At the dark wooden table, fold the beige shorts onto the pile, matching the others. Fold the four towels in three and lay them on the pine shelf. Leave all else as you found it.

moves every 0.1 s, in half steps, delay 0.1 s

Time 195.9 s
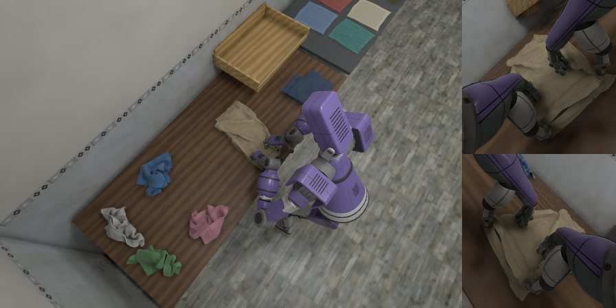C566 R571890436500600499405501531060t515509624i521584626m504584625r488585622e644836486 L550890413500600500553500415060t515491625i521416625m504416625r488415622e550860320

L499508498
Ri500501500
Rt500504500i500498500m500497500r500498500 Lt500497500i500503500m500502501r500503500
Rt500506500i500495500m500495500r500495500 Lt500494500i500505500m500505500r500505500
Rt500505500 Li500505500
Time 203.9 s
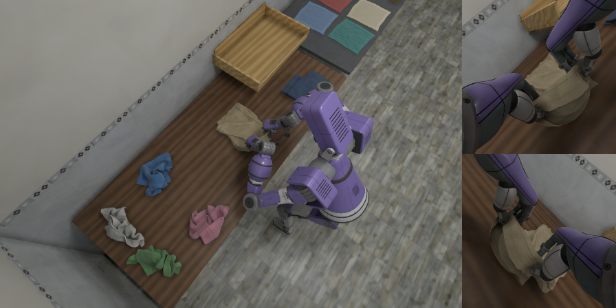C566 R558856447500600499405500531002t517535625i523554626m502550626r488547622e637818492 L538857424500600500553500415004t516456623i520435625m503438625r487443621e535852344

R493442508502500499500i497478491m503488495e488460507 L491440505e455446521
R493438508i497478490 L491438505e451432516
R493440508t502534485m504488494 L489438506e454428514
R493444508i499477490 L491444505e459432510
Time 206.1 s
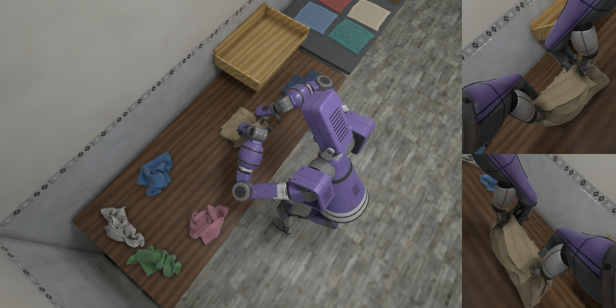C566 R544841458500600500405500531001t517536625i521554627m502549627r488547622e628809492 L524842435500600500553500415004t516456623i520435625m503438625r487443620e520829351

R443512544 L443512538
R444516542 L448514537
R449528539502500499500 L451528535499498498500
R456544535500500497500e474510487 L455542531496498498500
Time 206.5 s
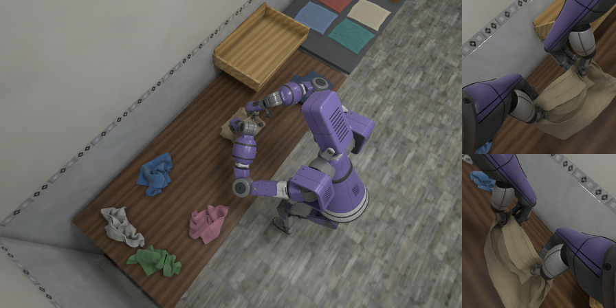C566 R533844466500600499405501531001t517536625i521554627m502549627r488547622e624810490 L514844443500600500553500415004t516456623i520435625m503438625r487443620e521829355

R460550533499500496500 L458550531496500498500
R460550533499500496500 L460550530496500498500
R461552531499500496500 L459550528496500498500
R461552531499502496500 L459550528496500498500
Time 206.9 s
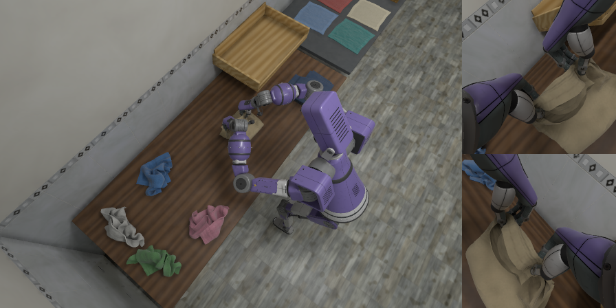C566 R523855473504600498405505530001t517535625i521554627m502549627r488547622e616813485 L504855450503600496553495415004t516456623i520435625m503438625r487443620e523830362

R460552533499502496500 L459550528496498498500
R461552531501500494500 L461550529496498498500
R469550525501500494500 L469548522496500498500
R477550519499500496500 L475548517494500499500
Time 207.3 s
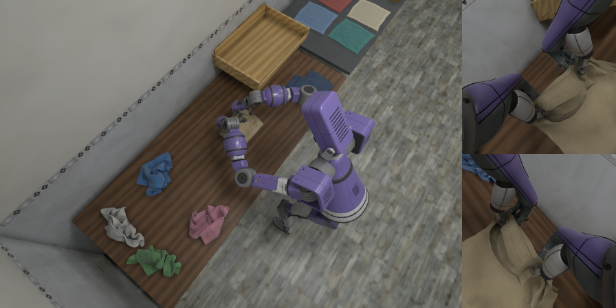C566 R515865480509600497405509531001t517535625i521554627m502549627r488547622e608817479 L496865456506600492553491416004t516456623i520435625m503438625r487443620e525830369

R481550518499500496500 L479546515494500499500
R481548518501500494500 L480546514496500498500
R481548518501500494500 L479546515496500498500
R480550516501500494500 L479548515496498498500
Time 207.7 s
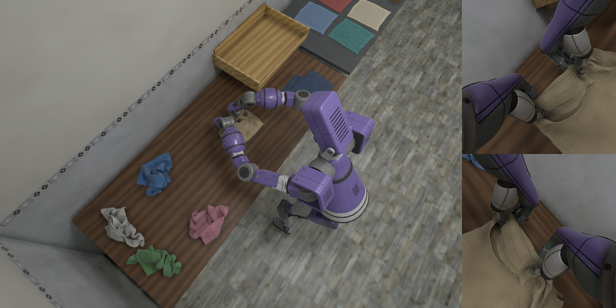C566 R510875483512599496406513530001t517535625i521554627m502549627r488547622e601819473 L492875460507599489552486416004t516456623i520435625m503438625r487443620e529830377

R478550518498500494500t502535484 L480546514496498498500
R483546517499500496500 L482542512496500498500
R492530509 L488526507
R498512504502500499500
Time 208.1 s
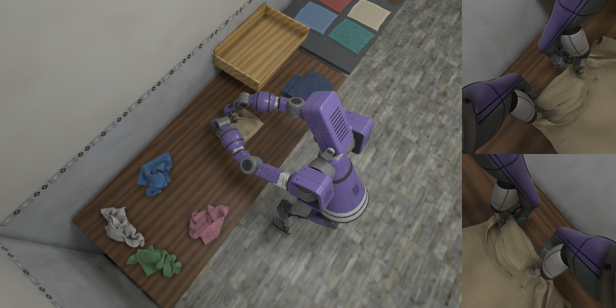C566 R506884486516599494406517530001t517535625i521554627m502549627r488547622e593820463 L488884462510599486552483416004t516456623i520435625m503438625r487443620e532828384

hold
hold
hold
hold
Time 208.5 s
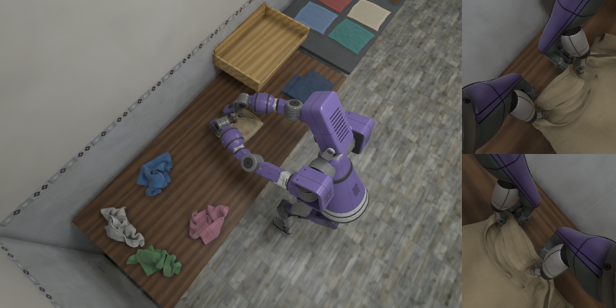C566 R506885486516599494406517530001t517535625i521554627m502549627r488547622e591820461 L488885463509599486552483416004t516456623i520435625m503438625r487443620e533827385

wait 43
Rt501528488i499483493m503494496r499504500 Lt502481490i500512496m501506497r500498501
Rt499508496i500502499m501507499r498517503 Lt500502498i501502499m501497499r500490501
Rt498488500i499516500m501523501r500520501 Lt499521501i501492500m501489500r500487501
Rt497483500i499518500m501519499r500521500 Lt499526502i501489501m500487501r500484501
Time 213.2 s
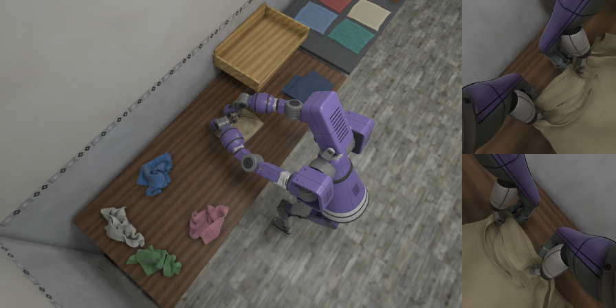C566 R506885487516599494406517530005t517536625i523556627m503555627r486557624e591820461 L487885463509599486552483416007t516458622i521435624m504436624r487438621e533827385

Rt498481499i498518498m502514498r502511498 Lt499526501i500489501m500489501
Rt499486498i499509498m501507498r501508499 L501500502t499512501i500495501m500496501r500494500
Rt500496499i500503499 Lt500503500i500499500m500499500
Rt500501500 Lt500498500i500501500
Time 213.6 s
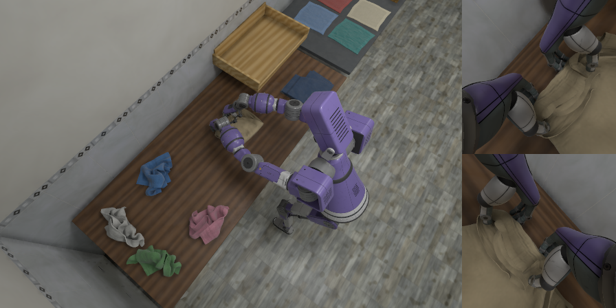C566 R506886487516598495406517530043t515516623i520575625m504573625r488573622e591820461 L487885463509599486552483416045t515484624i521424626m504424626r487425622e533827385

Rt500503501
hold
Rt500502500i500499500r500497499
Rt501506500i500497500m500498500r500494499
R500498500
Rm500498500
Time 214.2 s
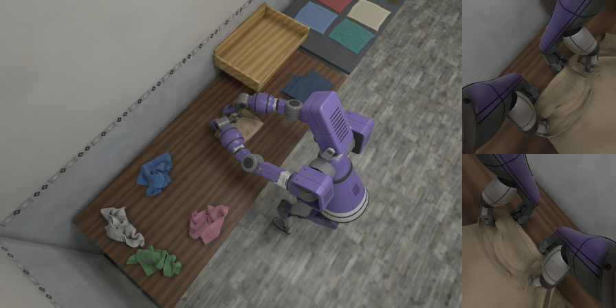C566 R506885486516599494406517530037t515521624i521573625m504574625r488571621e591820461 L487885463509599486552483416042t515482624i521425625m504424625r487424622e533827385

R501488502501500502500t500502500i500498500m500498500r500497500 L500488500501500502500
R501472502502500506500m500498500r500497500 L500474497505500503500
R503464500503500510500 L499464496509500505500
R504464499503500510500t499495500i500504500m500503500r500508500e535492544 L499464496509500505500
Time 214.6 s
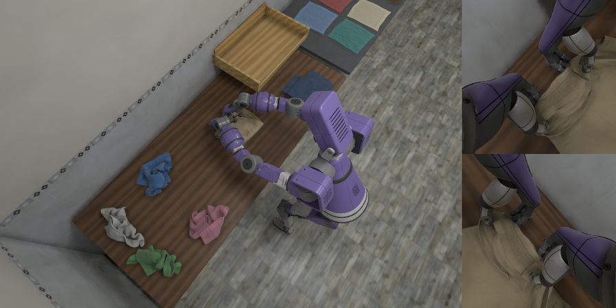C566 R506881487513599496406514530031t516524624i521570625m504571625r488567621e596820467 L487881463507599488553486416042t515482624i521425625m504424625r487424622e530829381

R503462500503500510500 L500464497509500505500e482500468
R503462500503500510500 L500464497509500505500
R517472492504500515500 L511472486515500509500
R539490479506500523500 L529490466520500512500
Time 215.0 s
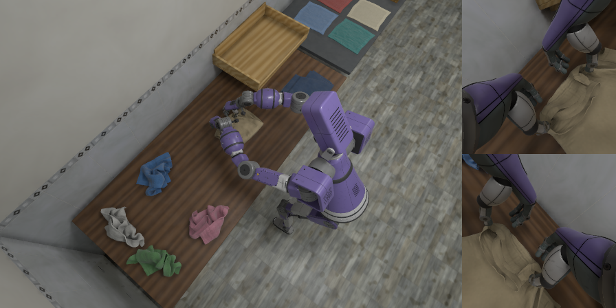C566 R506874487506600499405506531039t515520624i521574625m504574625r488575621e601818473 L487874462503600495553494415042t515482624i521425625m504424625r487424622e528829376

R552498469507500528500 L542498453523500515500
R557498462508500529500 L547498449525500515500
R557498459508500529500 L548500451527500514500
R555500460508500529500 L546500452527500514500
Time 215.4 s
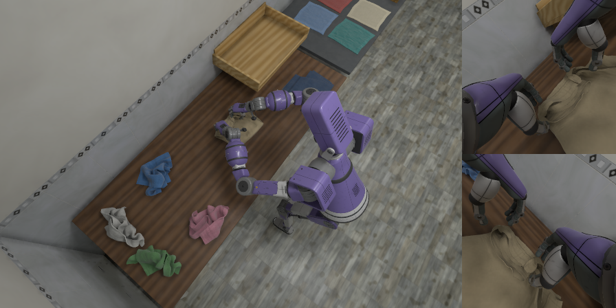C566 R516872481486599505406485531040t515519624i521574625m504574625r488575621e620824484 L495872454492599512553515416042t515482624i521425625m504424625r487424622e526839355

R557500462508498529500 L548500451527500517500
R557500462510498531500e578538504 L547500449527500517500
R543498470506500523500 L535500461520502512500
R520500486503500510500 L516500482509502505500
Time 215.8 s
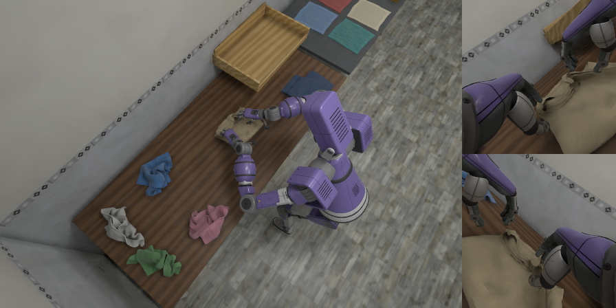C566 R528872473464593512412462529040t515519624i521574625m504574625r488575621e638833487 L505872444480593532549538422042t515482624i521425625m504424625r487424622e532848335

hold
hold
hold
hold
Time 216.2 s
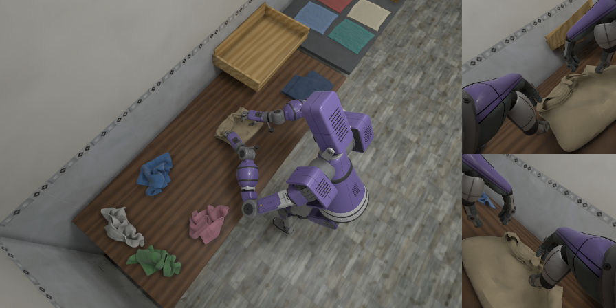C566 R530872472460591513414458528040t515519624i521574625m504574625r488575621e641835486 L507872442478591536548542423042t515482624i521425625m504424625r487424622e534850331

R493508501498500494500t500503500i500498500m500498500r500498500 L499508508495498497500t500498500i500503500m500503500r500503500
R488516504496500488500t500508500i500492500m500492500r500492500 L495516517489498493500t500492500i500509500m500508500r500508500
R485518507496500485500t500512500i500488500m500488500r500489500 L495518519487500493500t500489500i500512500m500512500r500512500
R487518506495500484500t500511500i500488500m500488500r500489500 L497518518485502491500t500489500i500512500m500512500r500512500e485486533
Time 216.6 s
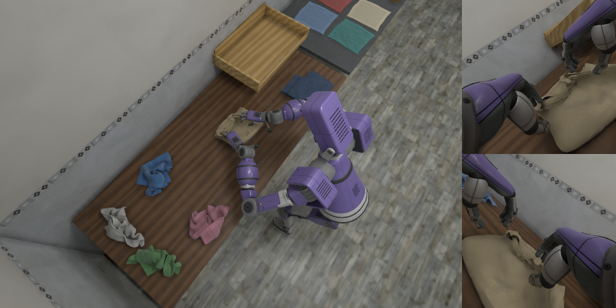C566 R529873472464592512412462529035t515522624i521572625m504572625r488573621e639834486 L506873443480592532549538422037t515480624i521428625m504427625r487427622e533850334

R485518504495500484500t500510500i500490500r500490500 L495516517487500490500t500490500i500506500m500511500r500510500e487486531
R487518506496500485500t501506498i499496499m500498499 L495516517488500492500t500492500i500506500m500505500r500505500e491492533
R487518506496500485500t500499500i500498500m500498500r500499500 L497518518487500493500t500497500i500504500m500504500r500503500e494494533
R487518506496500485500t500500501m500499500r500498500 L497516518487500493500t500499500i500502500m500501500
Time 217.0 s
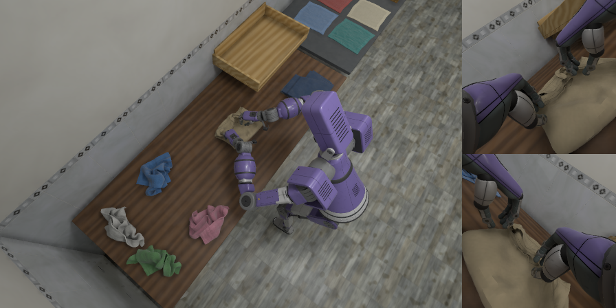C566 R526878473475596508408474530010t515535624i521559625m504560625r488560621e632831486 L506877447486596523551527418011t515467624i521439626m504441626r487440622e531847341

R485518504496500485500t501509497i500494498m500497499 L495516519488500492500t500497499i500503499m500503499r500501500
R487518506494500487500t500500501i500498500m500498500 L495518517488500492500t500499500i500501500m500501500
R491516505497500493500t500502499i500499500m500499500 L496516511t500498499i500502499
R493516503t500508498i500496499m500498500 L498516507t500494499i500504499m500502500r500507500
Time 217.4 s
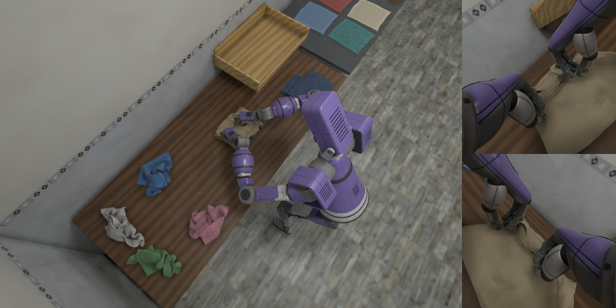C566 R523882474486599504406486531004t515538623i521556625m504558625r488558621e625830484 L505882451493599512552514416006t515464624i521443625m504443625r487442622e530846350

R495516504t500501500i499500500m500501500 L495516504t500500501i500499500m500499500r500501500
R495518504t501505498i500497499m500498499 L495516504500500500500i500498501m500499500r500499500
R497518503t500494502i500503501m500500501 L495516504
R494516505 L494516505t500501500
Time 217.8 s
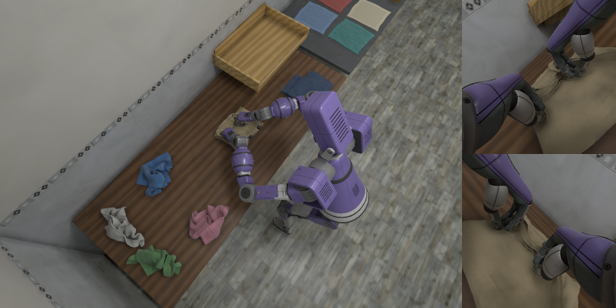C566 R522886475487599504406486530000t516541622i521554624m504557624r488558621e624831483 L504885452493599512553514416005t515463625i521443625m504443625r487443622e531847351

R484508513t499495502 L484510513
R472502520 L472502520
R469498525 L468500524
R469498525 L467500526
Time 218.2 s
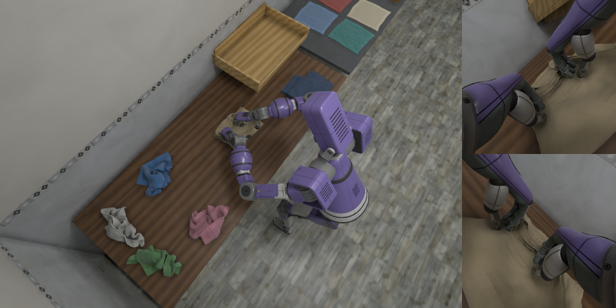C566 R518888478487599504406486530006t515536624i521557625m504557625r488558621e620831481 L500887455493599512552514416006t515464625i521443626m504443625r487442622e531845356

R469498525e470486491 L469498525t499500500
R468498524m500501500 L469498525
R468498524 L469500522
R470498524 L469500522
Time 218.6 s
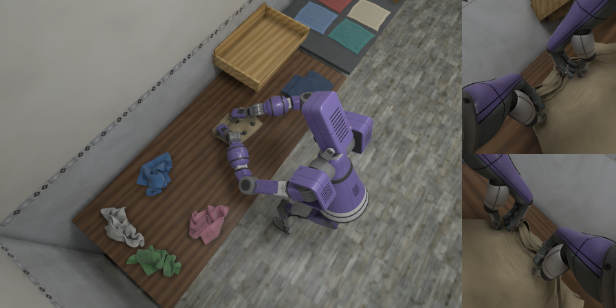C566 R511887484487599504406486530006t515536624i521557625m504557625r488558621e613828479 L493887460493599512552514416006t515464625i521443626m504443625r487442622e530842363

R472500523503500503500 L472498523503500503500t500499500
R474502521503500507500m500501500 L472500523507500505500
R475502520502500509500 L472502520509500505500
R475502520502500509500 L474504519509500505500
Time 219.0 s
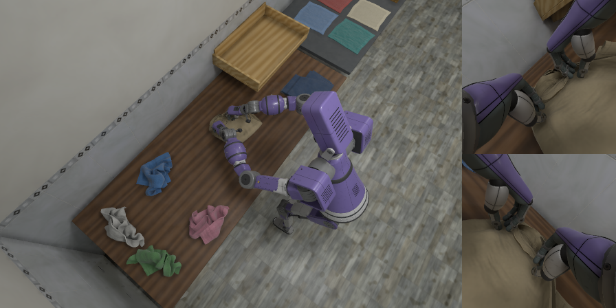C566 R505887489483598505406483530006t515536624i521557625m504557625r488558621e608828475 L486887465491598515552517416006t515464625i521443626m504443625r487442622e531840369

R474500521503500510500 L475502520507500505500
R474502521505502509500 L474502519507498505500
R475502520503502507500 L475502520508500507500
R475502520502500509500 L474504519508500507500
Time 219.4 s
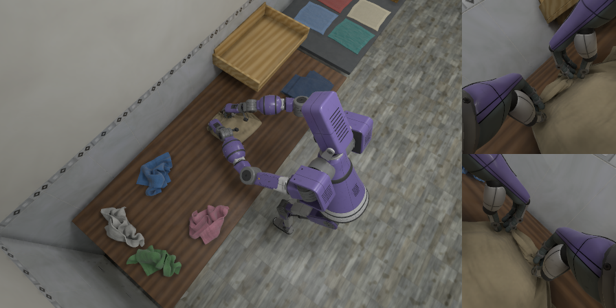C566 R499887493477597507408476530006t515536624i521557625m504558625r488558621e603828471 L481887470487597520552524418006t515464625i521443626m504443625r487442622e532838374

R475502520503500510500 L474502519509500505500
R474502519503500507500 L475504517508500504500
R484500513502500506500 L484502513
R495500504
